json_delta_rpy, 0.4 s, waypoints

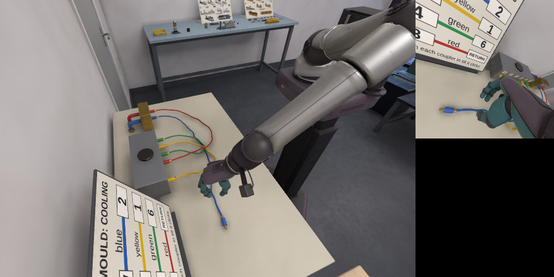R 547 229 94, -7 3 -100, 89 -45 -7, 25, tips 15 27 124, 23 67 125, 6 67 125, -10 40 66, -21 39 59. Base. Camera 673 516 648, -24 -67 -70, -94 35 -1

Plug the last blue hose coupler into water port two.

{"arm": {"position": {"x": -7.5, "y": 39.7, "z": -20.5}, "rotation": {"roll": -1.5, "pitch": -3.3, "yaw": 21.9}, "thumb": {"thumb_x": -0.2, "thumb_y": -0.2, "thumb_z": 0.0}, "index": {"index_x": 0.0, "index_y": -0.1, "index_z": 0.0}, "middle": {"middle_x": -0.6, "middle_y": 0.3, "middle_z": 0.4}, "ring": {"ring_x": -0.1, "ring_y": -0.1, "ring_z": 0.0}, "little": {"little_x": 0.3, "little_y": 0.1, "little_z": 0.1}}}
